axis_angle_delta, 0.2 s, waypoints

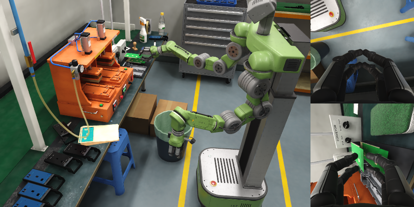R 717 -617 81, 90 -15 -41, -40 6 -91, 18, tips 18 -17 146, 18 17 146, -18 17 146, -18 -17 146. L 431 342 -7, 0 0 -100, 34 94 0, 0, tips 18 8 146, 18 -6 146, -18 -6 146, -18 7 146. Base. Camera 485 1310 1010, 5 -81 -58, -100 -7 2

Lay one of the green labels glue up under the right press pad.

right position: 0.8 -0.1 -0.1; rotation: -0.14 0.09 -0.99 0.1; gripper: 1.9; index: 0.0 0.0 0.0; middle: 0.0 0.0 0.0; ring: 0.0 0.0 0.0
left position: 0.0 0.0 0.0; thumb: 0.0 -0.2 -0.2; index: 0.0 0.3 -0.1; middle: 0.0 0.3 -0.2; ring: 0.0 -0.3 -0.2
base: 0.0 0.0 0.0
